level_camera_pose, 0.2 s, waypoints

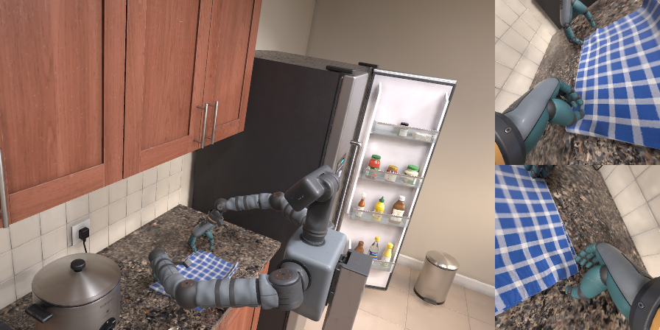R -69 954 1416, 20 98 4, -96 20 -17, 57, tips 15 10 125, 21 83 125, 4 83 125, -13 84 122, -28 86 110. L -188 958 1166, 0 100 5, 3 5 -100, 8, tips 15 -36 124, 21 -59 125, 5 -60 126, -13 -59 122, -28 -61 109. Camera 1886, 5 35 94, 99 -14 0
R483739604520598504404520483057t500500500i500500500m500500500r500500500l500500500 L453739541500600505503505400008t500500500i500500500m500500500r500500500l500500500

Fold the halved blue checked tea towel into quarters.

R483739604520598504404521483058i499502500 L452740540500600504503504400009t500502500m500502499
